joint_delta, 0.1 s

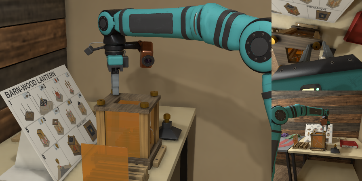R joints 22 14 78 0 87 126, 751 -278 203, 1 0 -100, 53 -85 0, 38. Camera 160 847 518, 40 -88 -24, -91 -41 -2

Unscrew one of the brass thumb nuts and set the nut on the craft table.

R500501499500501500475
